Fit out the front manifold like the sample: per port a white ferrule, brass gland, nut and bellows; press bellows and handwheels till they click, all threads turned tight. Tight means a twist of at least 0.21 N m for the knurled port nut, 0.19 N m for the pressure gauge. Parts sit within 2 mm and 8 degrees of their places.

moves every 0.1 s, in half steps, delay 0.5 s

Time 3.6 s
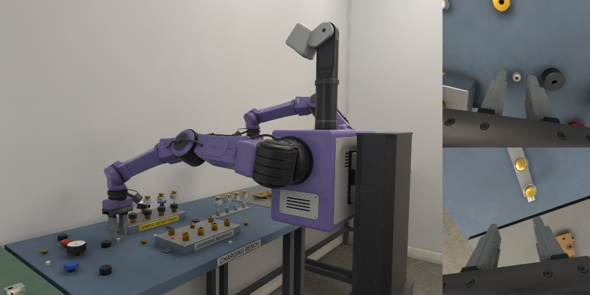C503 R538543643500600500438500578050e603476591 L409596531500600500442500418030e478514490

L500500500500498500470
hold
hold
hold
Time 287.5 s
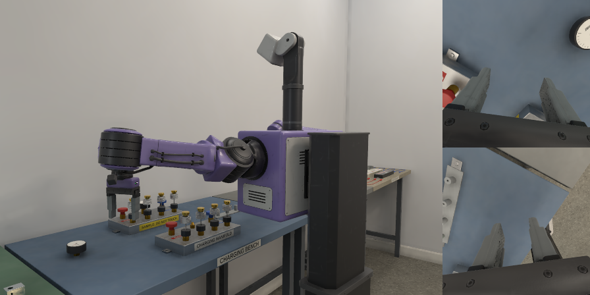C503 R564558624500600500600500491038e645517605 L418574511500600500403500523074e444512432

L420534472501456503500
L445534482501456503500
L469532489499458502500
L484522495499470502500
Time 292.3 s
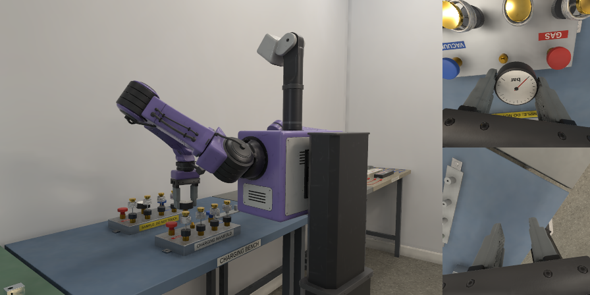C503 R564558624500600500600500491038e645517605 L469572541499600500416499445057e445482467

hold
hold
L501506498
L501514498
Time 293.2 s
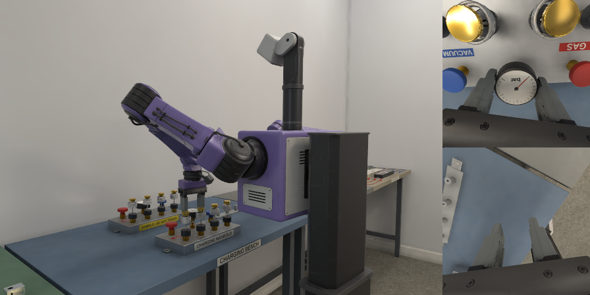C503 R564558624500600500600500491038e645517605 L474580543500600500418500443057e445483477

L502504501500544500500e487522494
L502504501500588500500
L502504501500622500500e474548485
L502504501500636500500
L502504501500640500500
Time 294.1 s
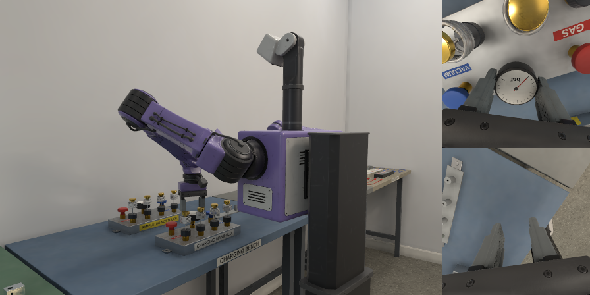C503 R564558624500600500600500491038e645517605 L474582543500600500403500477057e442488476

L500504500500640500500e485542490
L500504500500640500500
L500504500501640498500
L500504500501640498500e492536495
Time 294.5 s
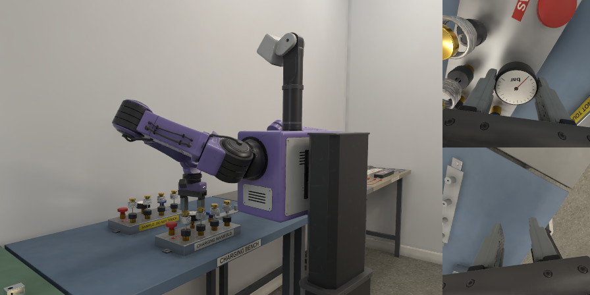C503 R564557624500600500600500491038e645517605 L474582543500600500416500554057e439495474

L500504500500640500500
L500504500500640500500e492536495
L500504500500640500500
L500504500500640500500
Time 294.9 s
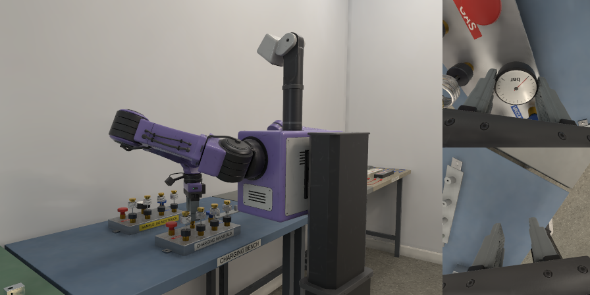C503 R564558624500600500600500491038e645517605 L474582543500600500480500598057e437501473

L500504500500640500500e495534497
L500504500501640498500
L500504500501640498500
L500504500500640500500e497532498
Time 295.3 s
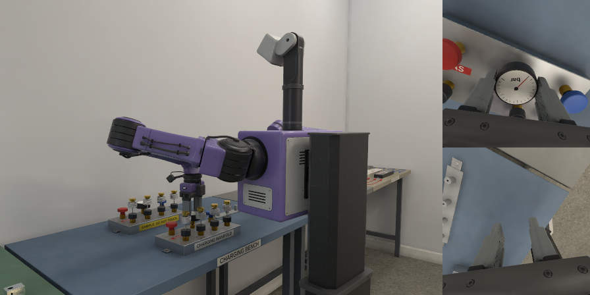C503 R564558624500600500600500491038e645517605 L474583543500600499557501582057e435506472

L500504500500632500500
L500504500501596498500
hold
hold
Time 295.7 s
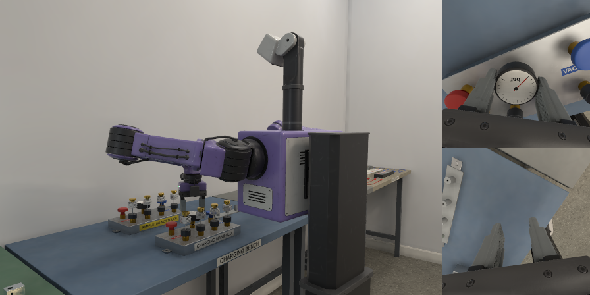C503 R564558624500600500600500491038e645517605 L474583543500600499599500517057e434511471

L500504500500506500500
hold
hold
L500500500
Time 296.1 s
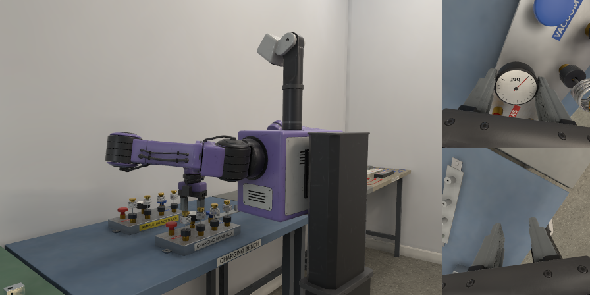C503 R564558624500600500600500491038e645517605 L474583543500600500584500446057e434515471

hold
hold
hold
hold
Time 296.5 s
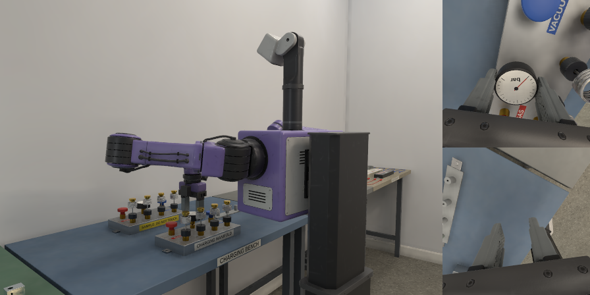C503 R564558624500600500600500491038e645517605 L474583543500600500579500439057e434515471

hold
hold
hold
L500500500500500500513
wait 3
L500500500500490500500
L500502500500452500500
L500504500500410500500
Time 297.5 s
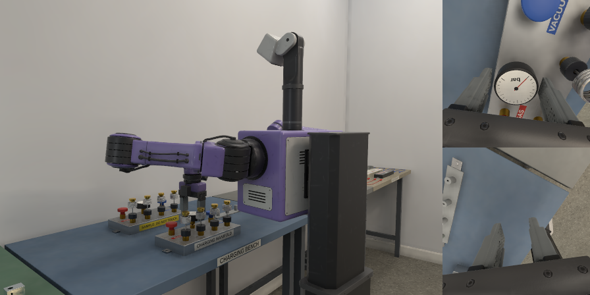C503 R564558624500600500600500491038e645517605 L474583543500600500579500439070e434515471

L500504500500378500500e502480504
L501502498500366500500
L503500499500362500500
L500498500500362500500e504474505
L500500500500360500500
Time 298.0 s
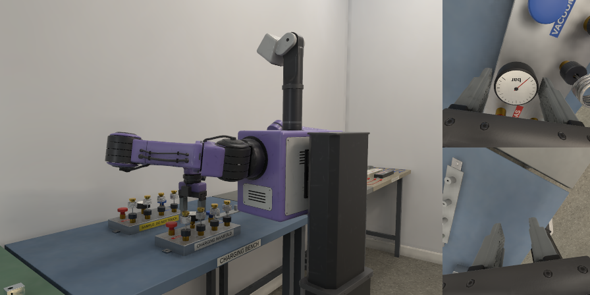C503 R564558624500600500600500491038e645517605 L474583543500600500587500451070e434515471

L500500500500360500500
L500500500500360500500e505474503
L500500500500362500500
L500500500500362500500
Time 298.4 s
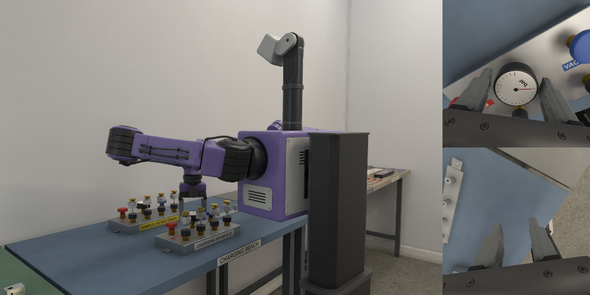C503 R564558624500600500600500491038e645517605 L474583543500600500597500525070e434511471

L500500500500362500500e507472507
L500498500501360498500
L500500500501360498500
L500500500498360499500e510464506
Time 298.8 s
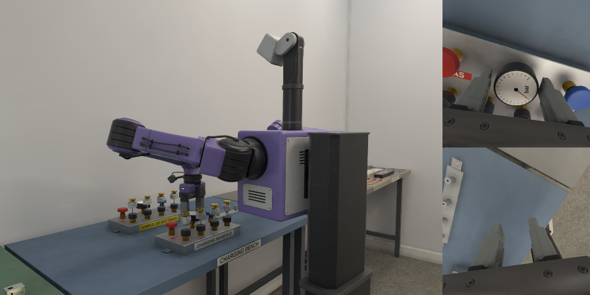C503 R564558624500600500600500491038e645517605 L474583543500600500540500592070e436505472

L500500500498362499500
L500498500498362499500e514464511
L500498500500362500500
L500500500500360500500e517462511
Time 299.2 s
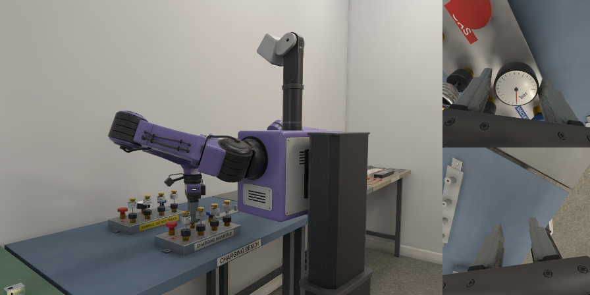C503 R564558624500600500600500491038e645517605 L474583543500600500471500596070e437501473

L500500500500360500500
L500500500500360500500e522460514
L500500500500362500500
L501500498500362500500e528456516
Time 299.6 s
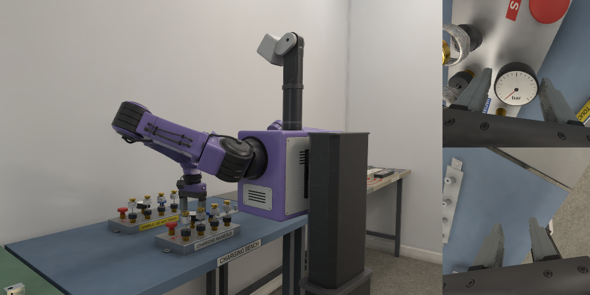C503 R564558624500600500600500491038e645517605 L474583543500600500411500545070e439495475

L501500498500362500500
L500500500500360500500e535452520
L500498500501370498500
L497498501501410498500
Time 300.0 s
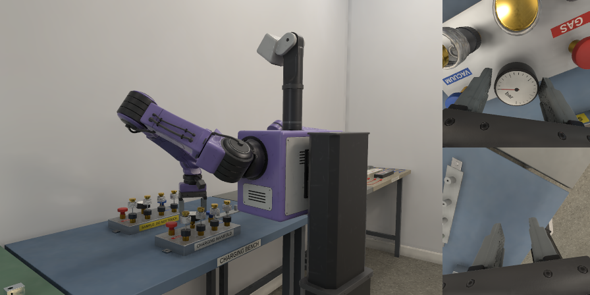C503 R564558624500600500600500491038e645517605 L474583543500600500410500457070e443486477

hold
L500500500500484500500
hold
hold
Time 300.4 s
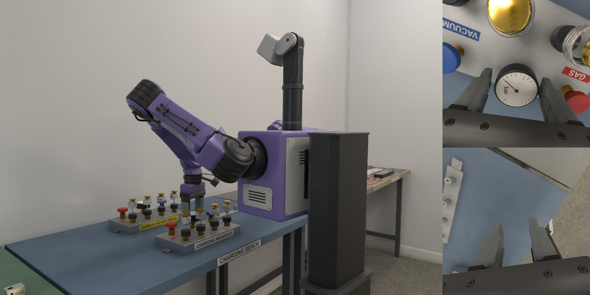C503 R564558624500600500600500491038e645517605 L474583543499600500459500409070e448480480

L500500500500500500481
hold
hold
hold
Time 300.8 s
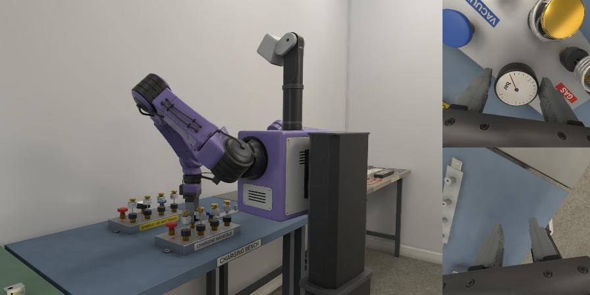C503 R564558624500600500600500491038e645517605 L474583543500600500487500401070e451476481

hold
L500500500500528500500
L500500500500570500500e475528487
L500500500500606500500
L500500500500626500500e462550478
L500500500500632500500
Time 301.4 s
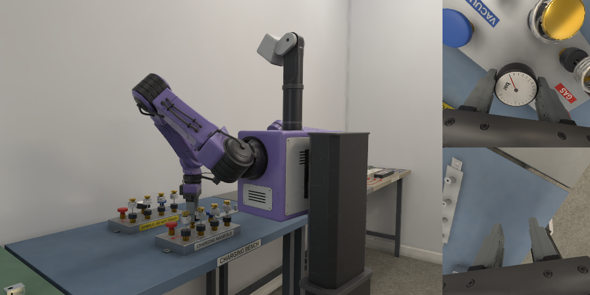C503 R564558624500600500600500491038e645517605 L474583543500600500487500401057e451476482

L500500500500634500500e465552480
L502500501500634500500
L502500501500636500500e474548485
L502500501500636500500
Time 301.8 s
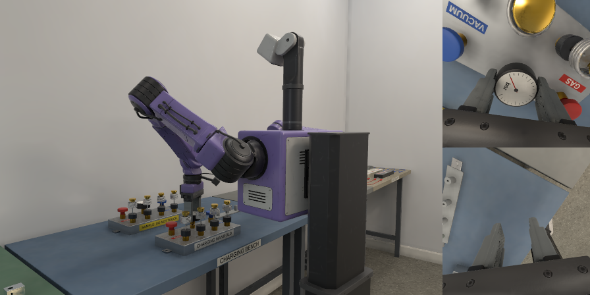C503 R564558624500600500600500491038e645517605 L474583543500600500458500409057e448479480

L502500501500636500500
L502500501500634500500e481540488
L502500501500634500500
L502500501500634500500e483542489
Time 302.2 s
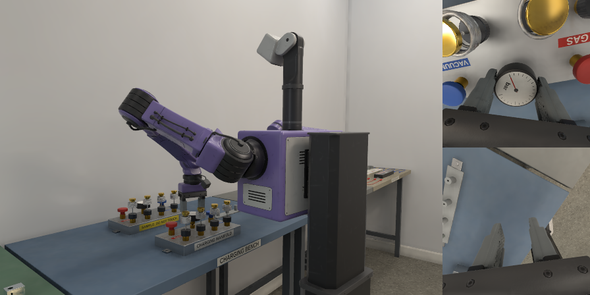C503 R564557624500600500600500491038e645517605 L474583543500600500404500474057e442489476

L502500501502636501500
L502500501501636498500
L502500501501636498500e489534491
L502500501501634498500
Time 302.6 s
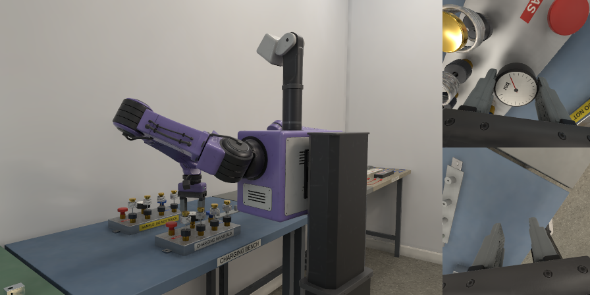C503 R564558624500600500600500491038e645517605 L474583543500600500409500541057e439494475

L503500499501634498500e491534492
L503500499500634500500
L503500499500636500500e493532496
L503500499501636498500
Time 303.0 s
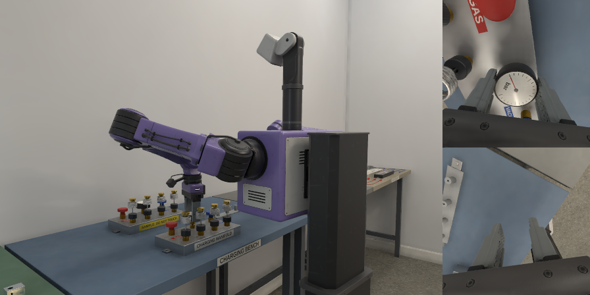C503 R564558624500600500600500491038e645517605 L474583543500600499464501593057e437500474

L503500499501636498500
L503500499501634498500e494532491
L501500498501634498500
L501500498501634498500
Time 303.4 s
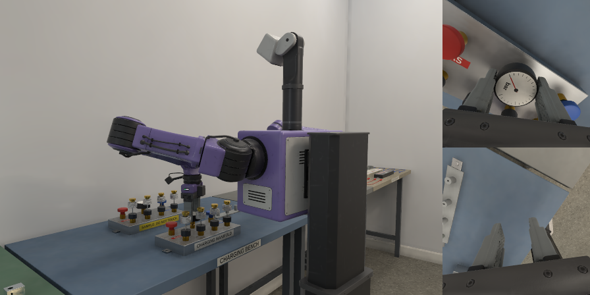C503 R564558624500600500600500491038e645517605 L474583543500600499540501592057e436505473

L501500498501636498500e497528493
L501500498500636500500
L501500498500636500500
L501500498500608500500e497524493
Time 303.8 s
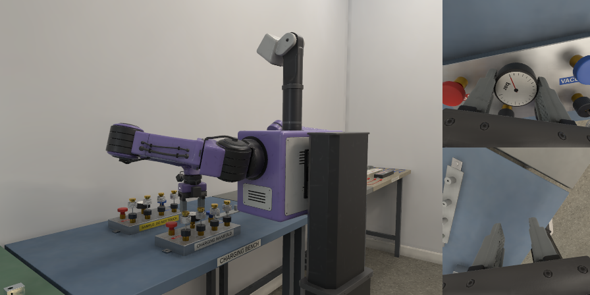C503 R564558624500600500600500491038e645517605 L474583543500600499593501536057e435510472

L500500500500566500500
hold
hold
hold
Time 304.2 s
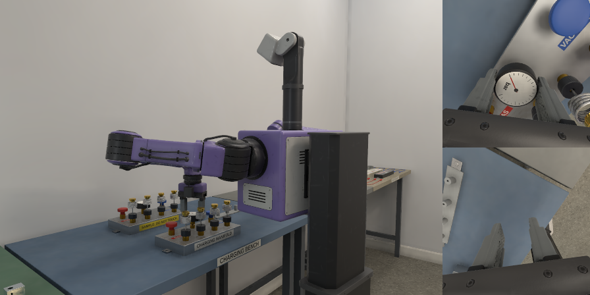C503 R564558624500600500600500491038e645517605 L474584543499600500592500460057e434514471

hold
L500500500500500500513
hold
hold
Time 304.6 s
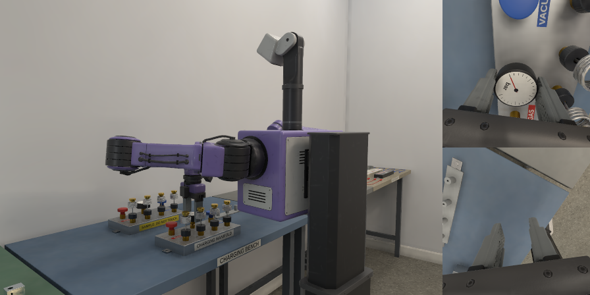C503 R564558624500600500600500491038e645517605 L474584543499600500563500422057e434517471

hold
L501500498500490500500
L501500498501450498500
L500500500501408498500
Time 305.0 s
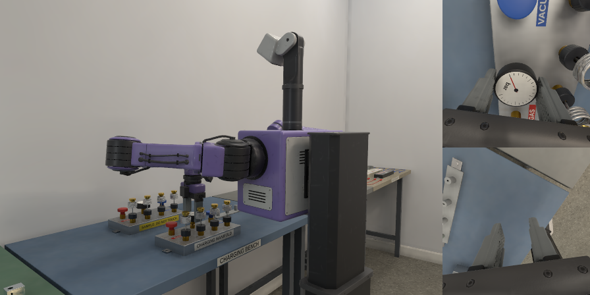C503 R564558624500600500600500491038e645517605 L474584543499600500563500422070e434517471

L500498500500378500500e500480500
L500498500500366500500
L500500500500362500500
L500500500500360500500
L500500500498360499500e504472505
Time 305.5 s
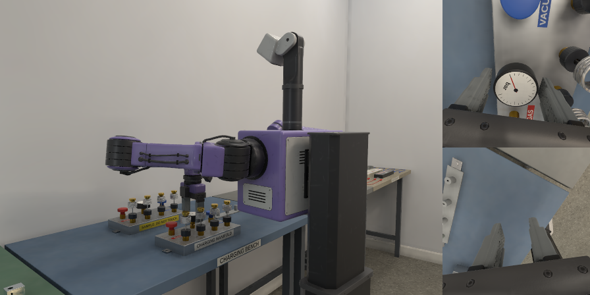C503 R564558624500600500600500491038e645517605 L474584543500600500569500427070e434517471

L500500500498360499500
L500500500500362500500
L498498499500362500500e507470504
L500498500500362500500
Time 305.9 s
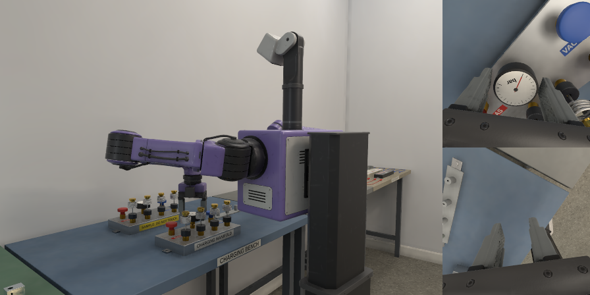C503 R564558624500600500600500491038e645517605 L474584543500600500600500502070e434511471

L500500500500360500500e505474503
L500500500500360500500
L500500500500360500500e507472504
L500500500500360500500
